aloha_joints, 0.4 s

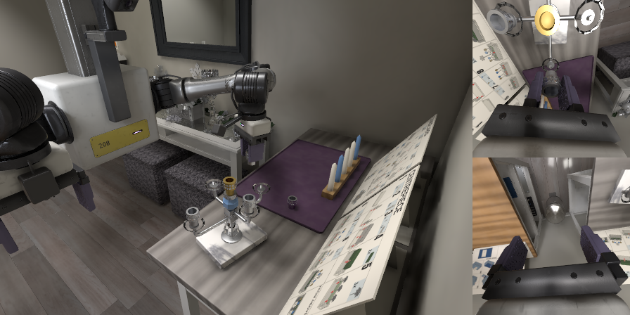R joints 110 57 -87 98 -76 108 -136, 500 -340 332, 0 0 -100, 0 100 0, 94. L joints 101 27 -86 90 -81 98 -51, 553 105 265, 1 0 -100, -91 42 -1, 29. Torso joints 359. Base. Camera 905 -400 593, -55 68 -48, 79 62 -2
[1.762, 0.476, -1.510, 1.566, -1.407, 1.718, -0.897, 0.31, 1.919, 0.990, -1.516, 1.708, -1.323, 1.885, -2.378, 1.00, 0.359, 0.000, 0.000, 0.000]

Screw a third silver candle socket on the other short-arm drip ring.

[1.738, 0.471, -1.530, 1.784, -1.404, 1.654, -0.380, 0.00, 1.920, 0.990, -1.516, 1.708, -1.323, 1.885, -2.378, 1.00, 0.359, 0.000, 0.000, 0.000]
